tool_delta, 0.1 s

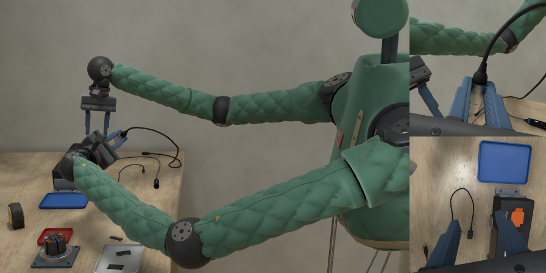R -366 516 1722, -11 98 -16, -95 -15 -27, 47. L -272 506 1634, 53 -18 83, 61 76 -22, 18. Camera 723, 0 30 95, 100 1 0

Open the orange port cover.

R490532518504483505500 L490489494510492492482
